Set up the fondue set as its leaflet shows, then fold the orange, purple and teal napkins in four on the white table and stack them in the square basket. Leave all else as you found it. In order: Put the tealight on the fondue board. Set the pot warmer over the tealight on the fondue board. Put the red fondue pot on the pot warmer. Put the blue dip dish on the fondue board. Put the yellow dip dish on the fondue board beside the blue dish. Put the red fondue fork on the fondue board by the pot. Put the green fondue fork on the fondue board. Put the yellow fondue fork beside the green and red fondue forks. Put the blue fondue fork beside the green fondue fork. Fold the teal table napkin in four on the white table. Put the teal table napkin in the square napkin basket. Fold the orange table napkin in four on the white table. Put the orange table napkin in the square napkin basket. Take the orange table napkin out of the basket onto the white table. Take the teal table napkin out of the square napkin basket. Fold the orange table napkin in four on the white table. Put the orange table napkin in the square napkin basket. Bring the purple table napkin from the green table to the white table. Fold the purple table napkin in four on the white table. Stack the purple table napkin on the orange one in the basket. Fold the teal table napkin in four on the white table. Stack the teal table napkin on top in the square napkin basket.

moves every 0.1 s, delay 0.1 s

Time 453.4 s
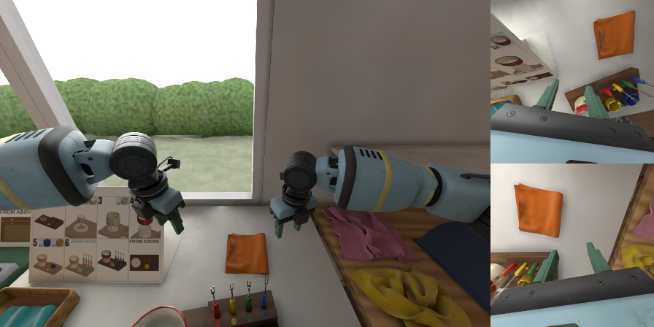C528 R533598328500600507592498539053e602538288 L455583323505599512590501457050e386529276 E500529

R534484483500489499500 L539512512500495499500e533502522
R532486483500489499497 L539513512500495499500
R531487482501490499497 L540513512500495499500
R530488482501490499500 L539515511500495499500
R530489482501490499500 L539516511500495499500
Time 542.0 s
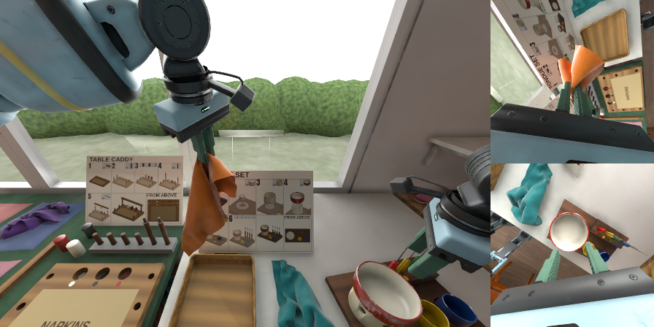C528 R586579296500599510562492578049e643538240 L481534325500596529441524423008e413508283 E500529

hold
hold
hold
hold
hold
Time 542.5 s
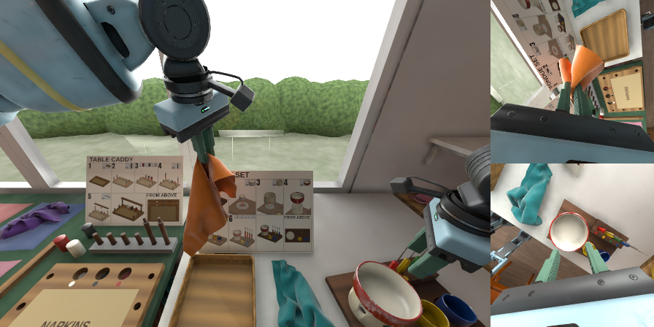C528 R586579296500600510562492578049e643538240 L481534325500596529441524423008e413508283 E500529

hold
hold
hold
hold
hold
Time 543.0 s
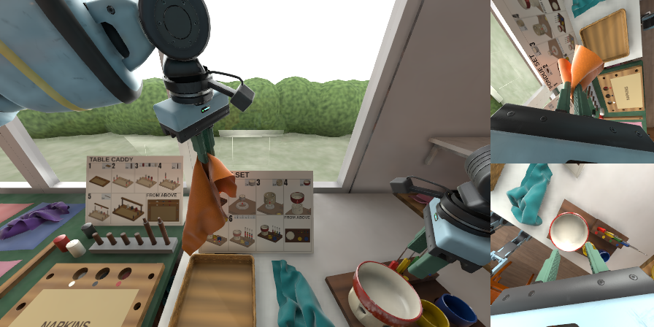C528 R586579296500600510562492578049e643538240 L481534325500596529441524423008e413508283 E500529

hold
hold
hold
hold
hold
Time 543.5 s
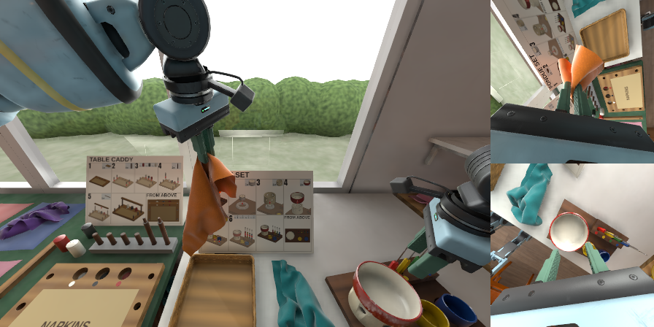C528 R586579296500600510562492578049e643538240 L481534325500596529441524423008e413508283 E500529

hold
hold
hold
B500499500
B501497500
B501494500
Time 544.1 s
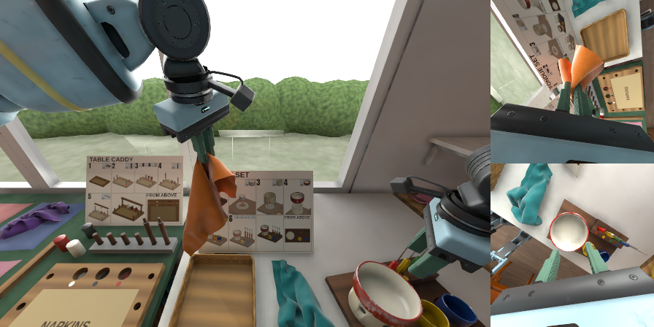C528 R586579296500600510562492578049e643538240 L481534325500596529441524423008e413508283 E500529

B502491500
B502488500
B502485500
B503483500
B504481500
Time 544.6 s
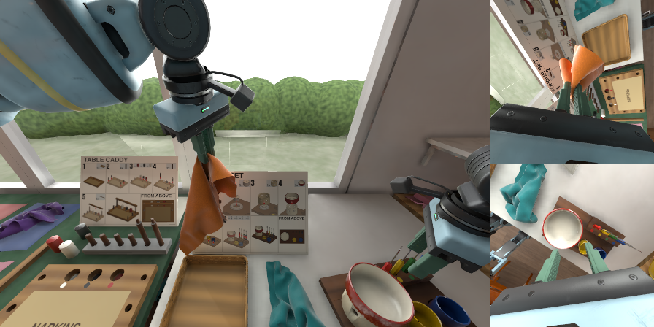C528 R586579296500600510562492578049e642538240 L481534325500596529441524423008e412508283 E500529

B504479500
B504476500
B505474500
B505472499
B505470499
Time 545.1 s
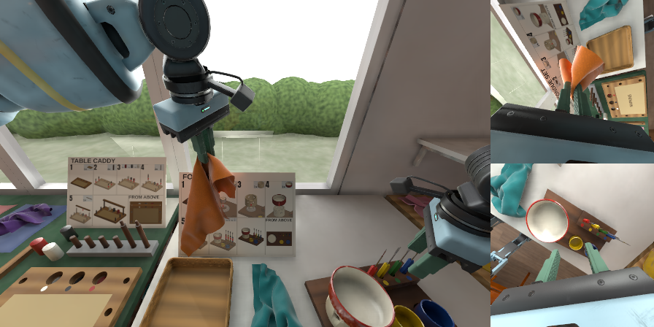C528 R586579296500599510562492578049e641538240 L481534325500596529441524423008e411508283 E500529

L500500500 B506468500
B506466500
B506464500
B506464500
B507463500
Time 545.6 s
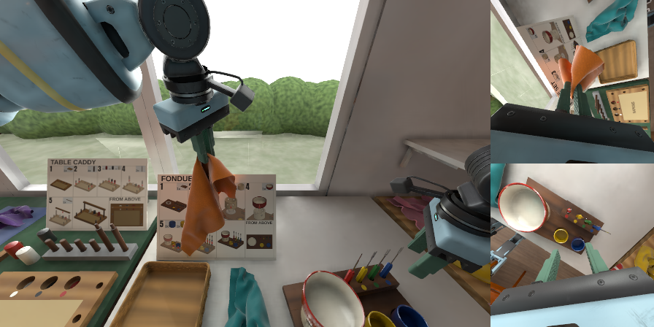C528 R586579296500600510562492578049e641538240 L481534324500596529441524423008e411508282 E500529

B507462500
B507461500
B507460499
B507459499
B507460500
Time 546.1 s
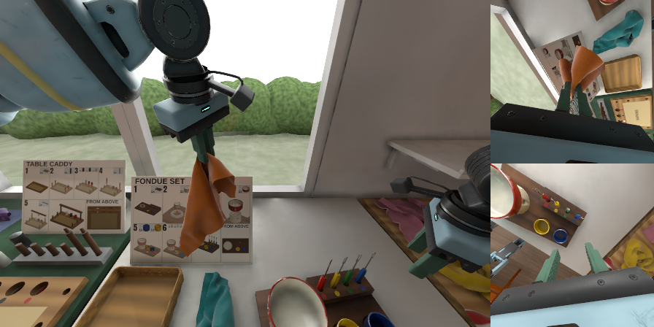C528 R586579296500600510562492578049e643538240 L481534324500596529441524423008e413508283 E500529

B508460500
B508460500
B507461500
B507461500
B507462499
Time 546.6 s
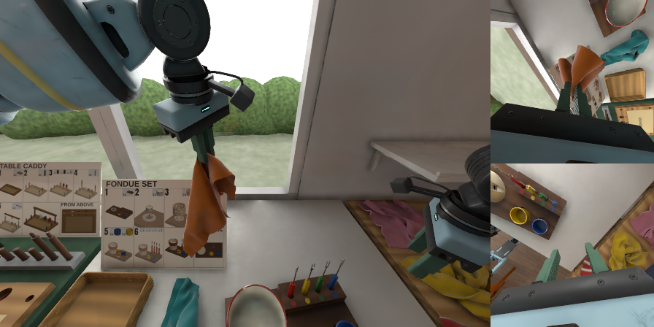C528 R586579296500600510562492578049e641538240 L481534324500596529441524423008e411508282 E500529

B506462499
B506464500
B506465500
R499500500 B506467500
B506468500
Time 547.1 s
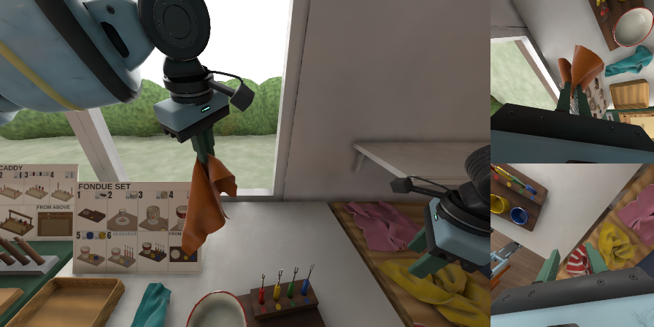C528 R586579296500599510562492578049e641538240 L481534324500596529441524423008e411508283 E500529

B506470500
B505472500
B505474500
B504476500
B504478500
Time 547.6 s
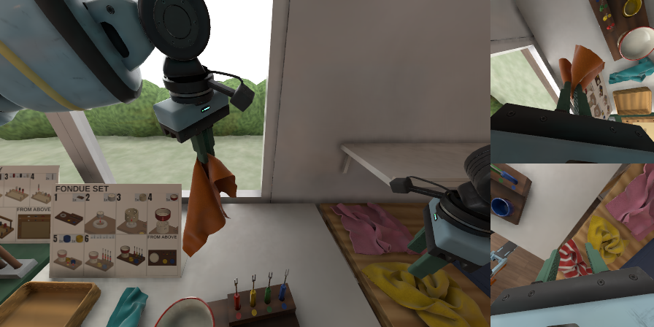C528 R586579297500599510562492578049e641539240 L481534324500596529441524423008e412508283 E500529

B503481500
B503484500
B502486499
B502489499
B502491500
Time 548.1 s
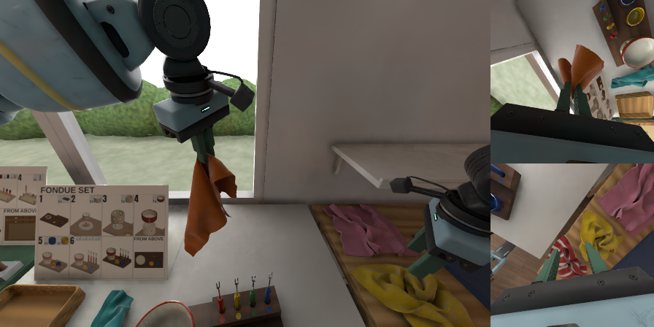C528 R586579296500600510562492578049e642538240 L481534324500596529441524423008e412508283 E500529

B501494500
hold
hold
hold
hold
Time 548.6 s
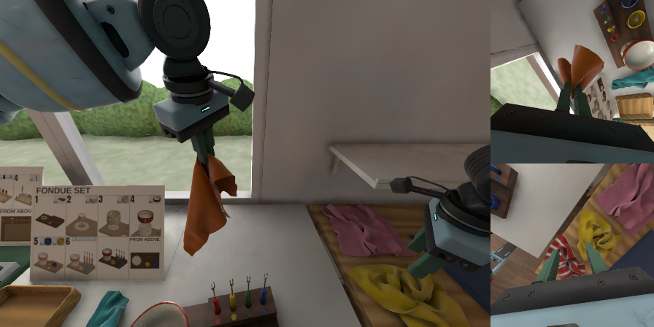C528 R586579297500599510562492578049e643539241 L481534324500596529441524423008e413508283 E500529

hold
hold
hold
hold
hold
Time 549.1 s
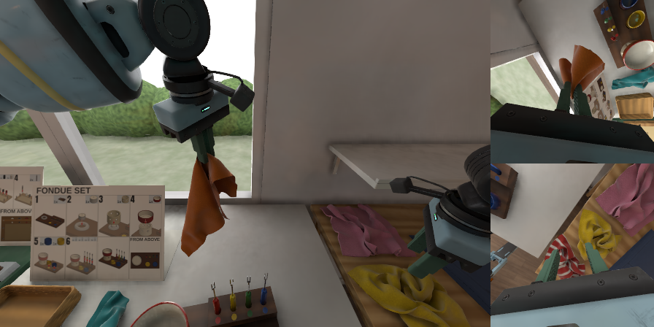C528 R586579296500599510562492578049e643538241 L481534324500596529441524423008e413508283 E500529

hold
hold
hold
hold
hold
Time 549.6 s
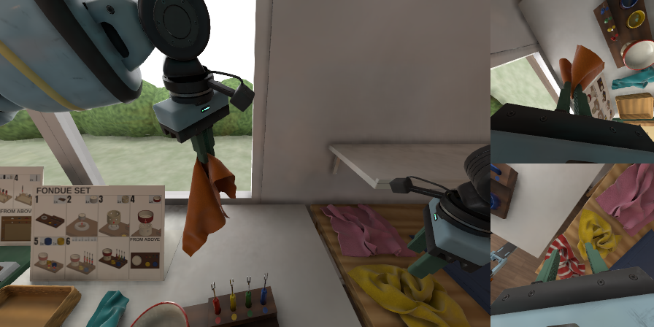C528 R586579296500600510562492578049e643538240 L481534324500596529441524423008e413508283 E500529

hold
hold
hold
hold
hold
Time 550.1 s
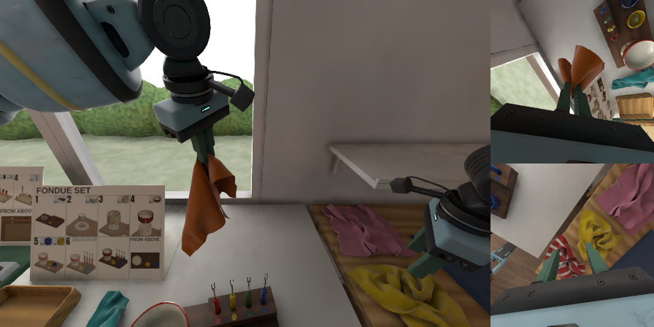C528 R586579296500600510562492578049e643538240 L481534324500596529441524423008e413508283 E500529

hold
hold
hold
hold
hold
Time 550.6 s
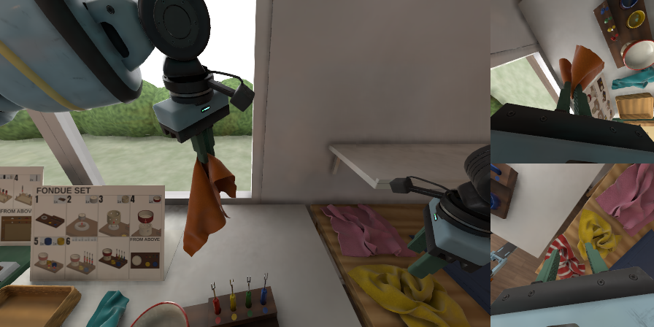C528 R586579296500600510562492578049e643538240 L481534324500596529441524423008e413508283 E500529

hold
hold
hold
hold
hold
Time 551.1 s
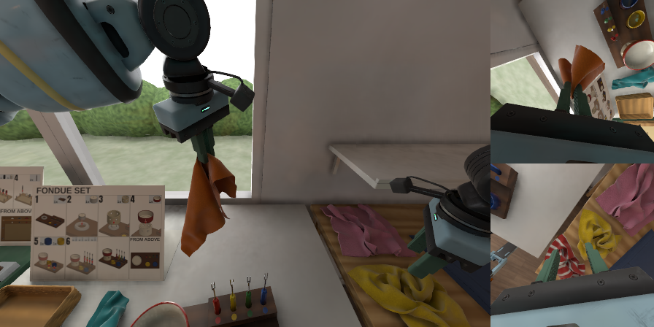C528 R586579296500600510562492578049e643538240 L481534324500596529441524423008e413508283 E500529

hold
hold
hold
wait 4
L508503500500501500500
L518506501499503499500
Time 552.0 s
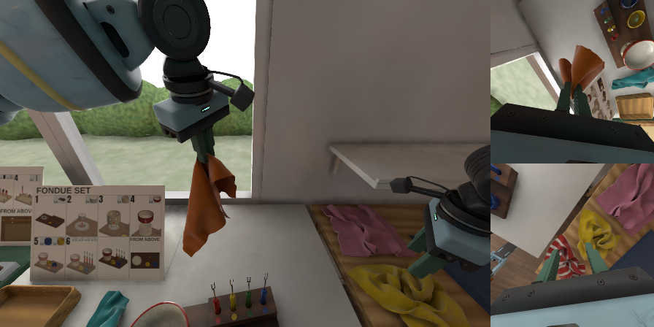C528 R586579296500600510562492578049e643538240 L481534324500596529441524423008e413508283 E500529

L526509501499504499500
L531512501499505499500
L532515502500506499500
L531517502499506498500
L529519502499506498500e518508507
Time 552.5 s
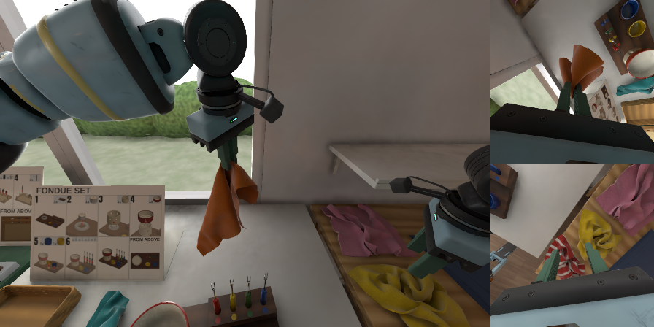C528 R586579296500600510562492578049e643538241 L494540325504596528435523427008e422510287 E500529

L527521502499506498500e517507506
L526522503499506499500
L524524504499506499500
L522526504499505499500
L519528504499504500500
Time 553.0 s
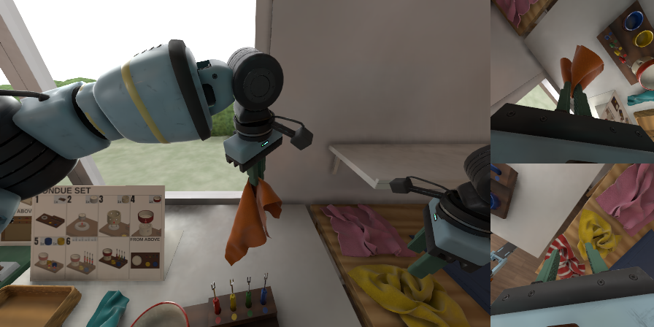C528 R586579297500599510562492578049e643538241 L509551327509597525428523434008e432516291 E500529

L517529504499504500500
L516530504499504501500
L513531503498504501500e511514504
L509533502498504501500
L504533503499503500500
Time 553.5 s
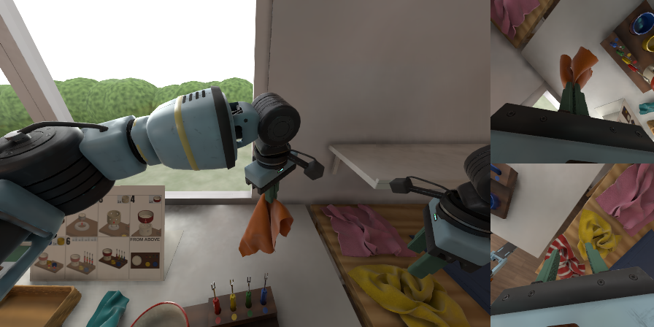C528 R586579296500600510562492578049e643538240 L518567329509597521423521439002e440524294 E500529

L499532505
L494531509
L490529513
L488527517
L487526518e494512502
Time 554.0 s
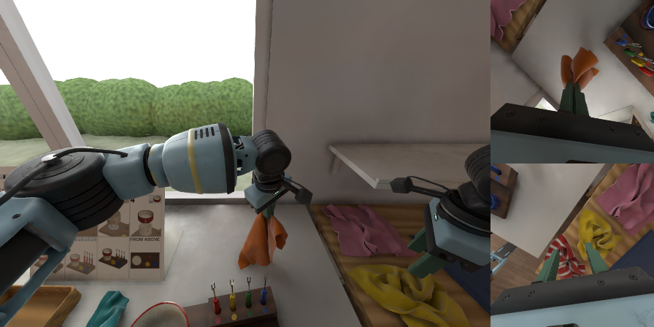C528 R586579296500599510562492578049e643538240 L517584333510597520422520441002e439534296 E500529

L487526518
L487525518
L487526518
L487526519501500500500
L486525519502500500500
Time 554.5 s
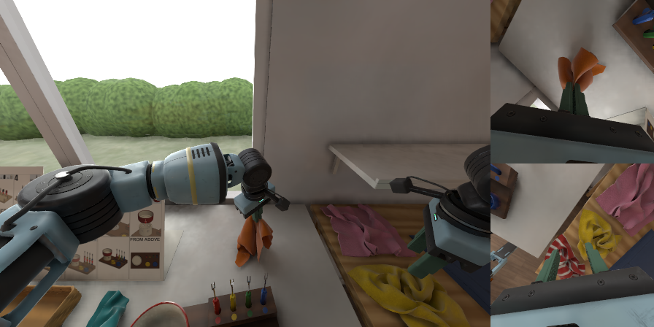C528 R586579296500600510562492578049e643539240 L510598343510597520422520441002e436542297 E500529

L486525518503500500500
L486525518
L486525519502500500500e498511500
L485524520502500500500
L485524519502500500500
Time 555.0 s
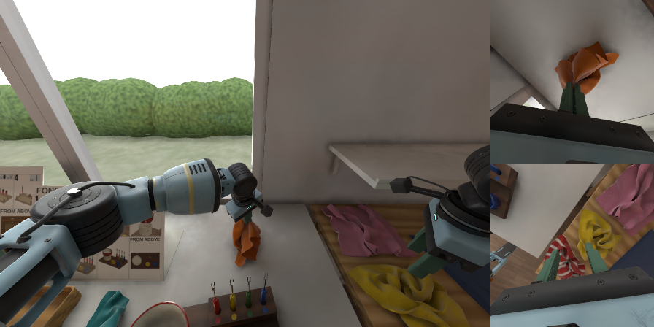C528 R586579296500599510562492578049e643538240 L502612353510597523421522442002e434550297 E500529

L485524519503500500500
L486524519503500500500
L485524519503500500500
L486524519503500500500
L489519515
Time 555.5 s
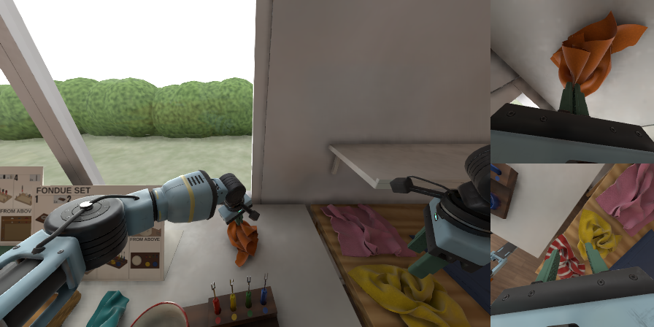C528 R586579296500599510562492578049e643538240 L494625363509596528421524443002e434557296 E500529

L493511510
L497505504501500500500
L499502501
hold
hold
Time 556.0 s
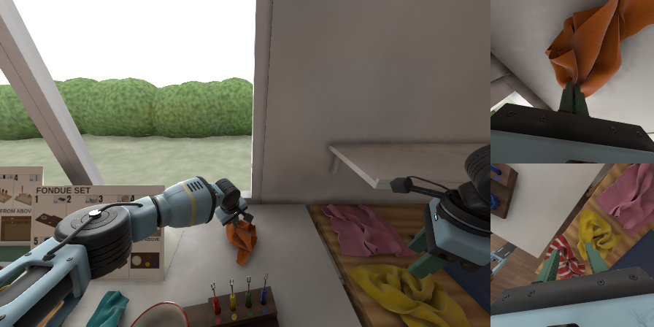C528 R586579296500599510562492578049e643538240 L490631368509595529421525444002e435561296 E500529

hold
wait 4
R491502506500501500500 L500498500500500500508
R481505513500501500495 L500496500500500500524
R472508519500502500500 L500494501
R468510521500503500493 L500493500500500500514
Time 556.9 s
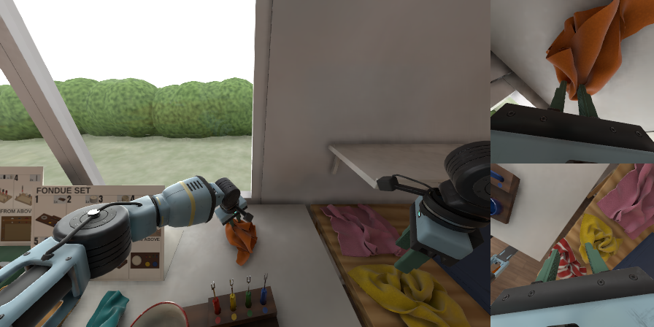C528 R580581300500600510563492577049e641538245 L490630368509595530421525444026e435561296 E500529

R464511522 L500491500500499499500
R463512521500501500500e476494537 L499489499499498499500
R464512521501501500500 L497487498498497499500
R464512520 L496485497498496499500
R463514519 L494484495498495499500
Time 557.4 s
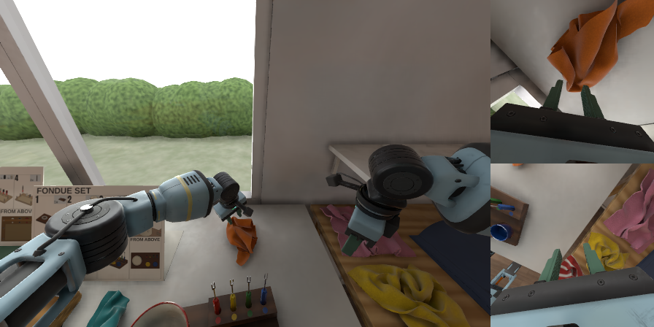C528 R561587312500600510566492575042e629535265 L490624368510595528424525440036e433558296 E500529

R463513519 L492481495499495499503e487486501
R463514518e469501528 L490480493499496499500e484485500
R463514517e468502526 L489480492498496499500e484486499
R463515517e467504524 L488478491498495498500
R463517516e467508522 L486477489498495499503
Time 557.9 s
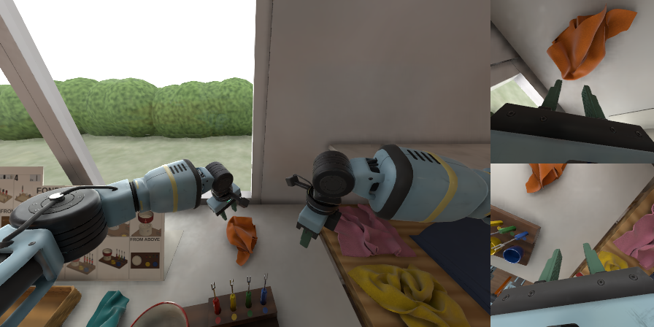C528 R541595321500600510566493575042e612536281 L485614364509596527430525434039e426551296 E500529

R463518515e466508520 L485475488498494499500
R464518513500500500500 L484476487497493498500
R467518511499501500500 L483477485497488498500
R469519509498501500500 L482478483496484498500
R471519509498501500500 L480477479496482499500
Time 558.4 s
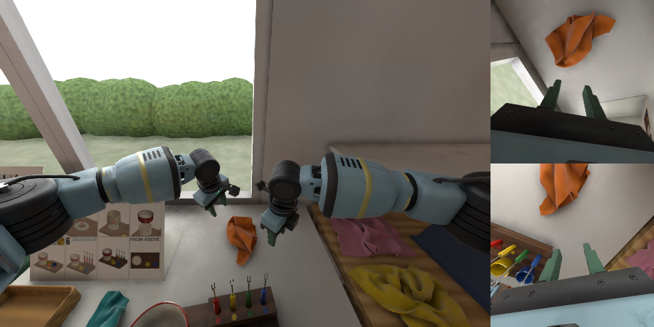C528 R522604328500600508566494575042e594541291 L476601356508597524443525422042e415544293 E500529

R473520508498502501500 L478478475496482499500
R474520506498502501500 L476478473496482498500
R475519505498501500500e471509506 L475479471496483498500
R477518505498501500500 L475479470496484499500e473485484
R478517504498502500500 L475480469496485499500
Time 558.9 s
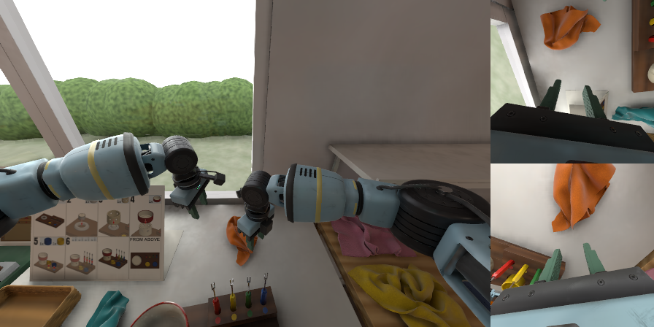C528 R507615332500600503568497573042e578548296 L464589342505598520472521406042e400538287 E500529

R481518503 L475481469496485498500
R483518502499501500500 L477482470496486498500
R487514501499501501500 L481486476497489499500
R492509500 L488491485498493500500
R496504501500500500500 L495496493
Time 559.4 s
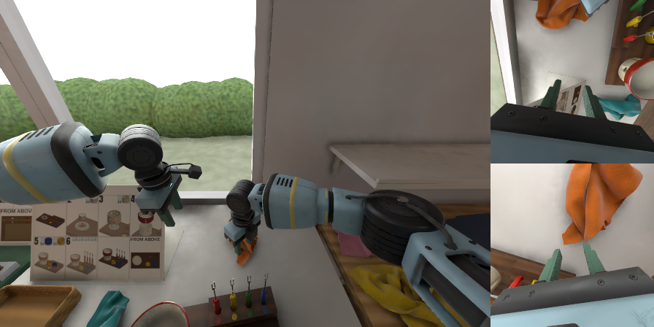C528 R499623333500600500570500571042e566554297 L453580328504599516495516401042e387533278 E500529

L499498498499499500500
hold
hold
hold
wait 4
R499503499
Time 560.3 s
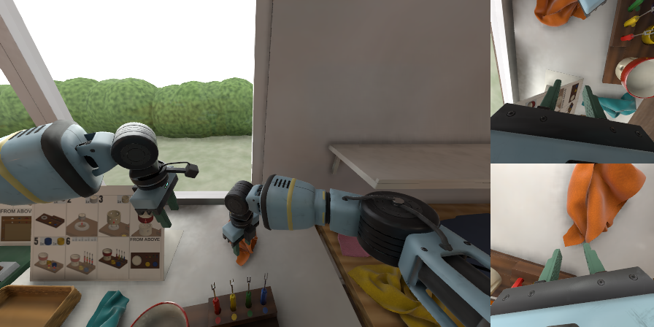C528 R498624333500600500570500571042e565554297 L452579326503599515498515401042e386533277 E500529

R499508498
R498513497
R497514497500501499500
R497515498501501499500
R498516498
